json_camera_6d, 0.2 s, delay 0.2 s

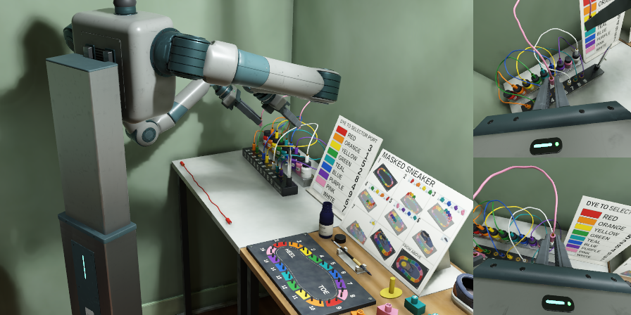R 223 -129 2196, 63 53 56, 44 34 -83, 12. L 86 -148 2341, 73 63 25, -5 42 -91, 12. Base. Camera 1813, -1 -92 -39
{"right": {"position": [0.223, -0.129, 2.196], "rotation": [0.634, -0.773, 0.019, 0.442, 0.342, -0.829], "gripper": 0.012}, "left": {"position": [0.086, -0.148, 2.341], "rotation": [0.678, -0.651, -0.341, -0.050, 0.422, -0.905], "gripper": 0.012}, "base": [0.000, 0.000, 0.000]}

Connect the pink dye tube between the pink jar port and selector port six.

{"right": {"position": [0.245, -0.067, 2.268], "rotation": [0.620, -0.783, -0.057, 0.375, 0.359, -0.855], "gripper": 0.000}, "left": {"position": [0.123, -0.041, 2.359], "rotation": [0.664, -0.679, -0.313, -0.028, 0.396, -0.918], "gripper": 0.000}, "base": [0.000, 0.000, 0.000]}
